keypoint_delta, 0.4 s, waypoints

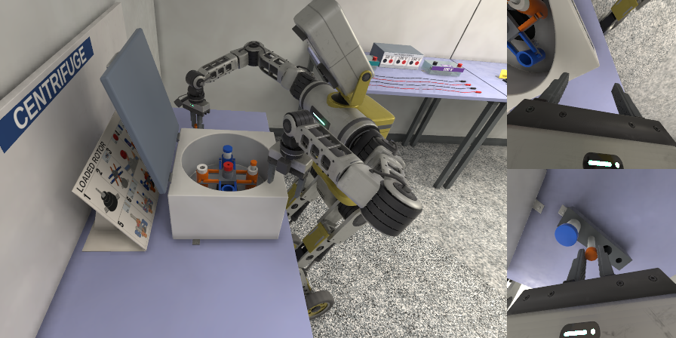R -175 721 1127, 0 100 0, -83 0 55, 21. L 148 583 631, 0 100 0, 82 0 -58, 80. Base. Camera 1585, 7 64 76, 99 -10 0

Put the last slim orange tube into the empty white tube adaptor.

R505366476495500501503500496 L500500500 B500500500
